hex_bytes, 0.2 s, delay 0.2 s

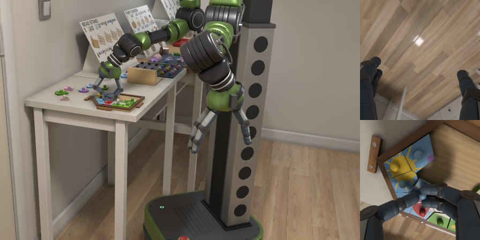R -263 565 1727, -7 100 -2, 97 8 25, 2, tips 0 -10 128, 12 9 131, -12 9 131. L 125 419 982, 0 100 0, 92 0 38, 126, tips 0 75 145, 12 -74 147, -12 -74 147. Base. Camera 589, 2 35 94, 100 -6 0

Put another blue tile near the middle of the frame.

7F97F78157FE8017F1FFF800800800800800800800800800800800800800800800000800800800800800800800800800800800800
